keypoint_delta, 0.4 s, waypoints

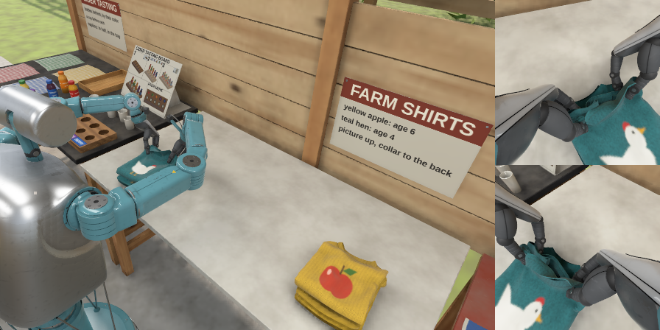R -279 836 1131, -61 71 -36, 27 61 74, 4, tips 16 35 125, 20 54 125, 5 53 125. L -381 836 1186, 2 71 -71, -48 -61 -63, 4, tips 15 -36 124, 21 -55 125, 4 -55 125. Base. Camera 906, 3 60 80, 100 -4 0

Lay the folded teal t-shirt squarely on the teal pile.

R498495496503506503509513520t499497500i501508500m499510500 L498496497502505502513514518t500504500i501493500m500492500
